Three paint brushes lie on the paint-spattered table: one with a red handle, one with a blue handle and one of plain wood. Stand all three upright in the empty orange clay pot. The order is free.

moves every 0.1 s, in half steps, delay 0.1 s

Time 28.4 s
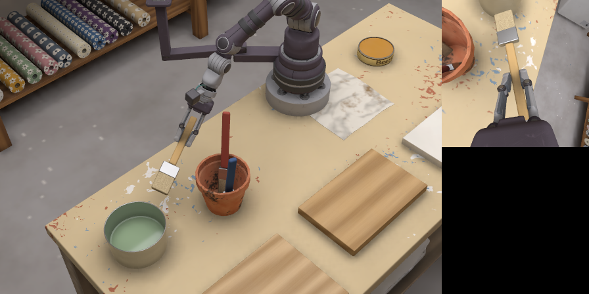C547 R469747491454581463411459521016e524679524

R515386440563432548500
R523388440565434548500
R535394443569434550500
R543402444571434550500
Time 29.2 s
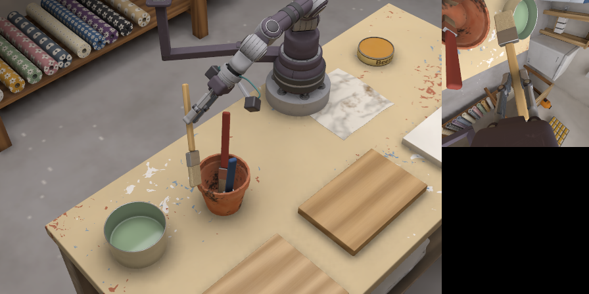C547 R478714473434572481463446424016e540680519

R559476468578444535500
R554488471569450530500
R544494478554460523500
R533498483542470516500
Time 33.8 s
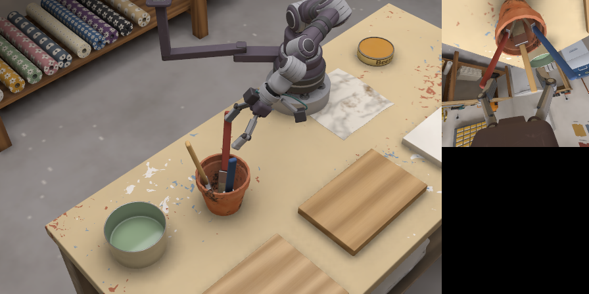C547 R497726473437577490515500401070e551684517

R515458491
R523438490
R536424495
R546416502
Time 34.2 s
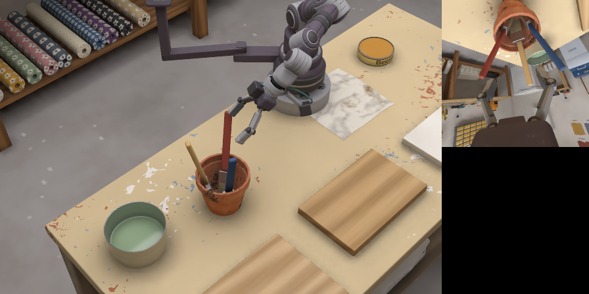C547 R499719471438577490515500401070e550683518

R553422511
R554434519
R544452520
R532470517
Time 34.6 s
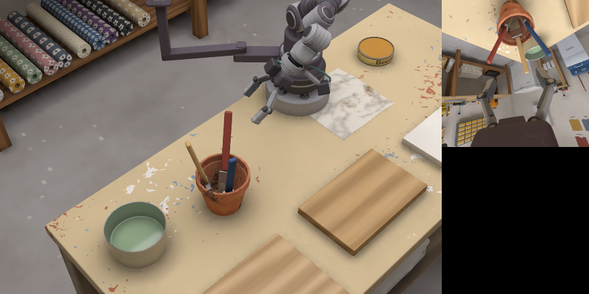C547 R508706473437577490515500401070e551679521

R517484510
R509494505
hold
hold
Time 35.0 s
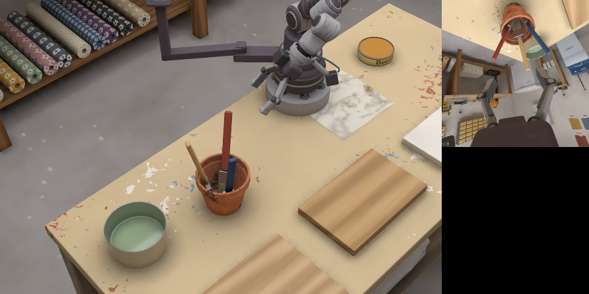C547 R511704475437577490515500401070e552677524

hold
hold
hold
hold
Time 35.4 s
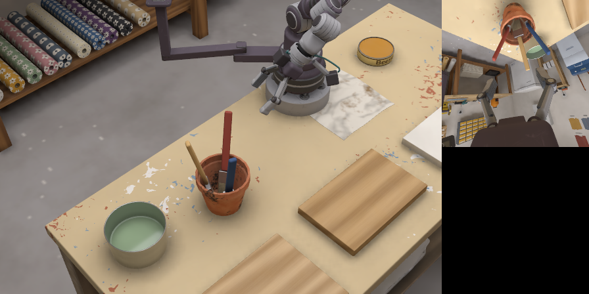C547 R511704475438577490515500401070e552677524

hold
hold
hold
hold
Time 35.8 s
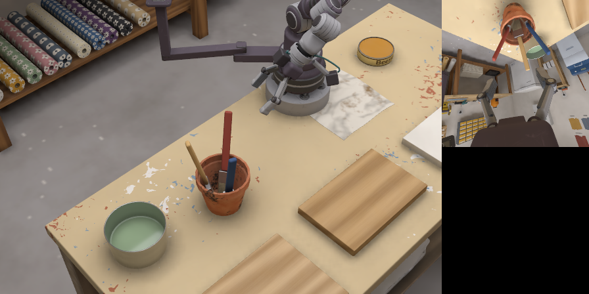C547 R511704475438577490515500401070e552677524

done
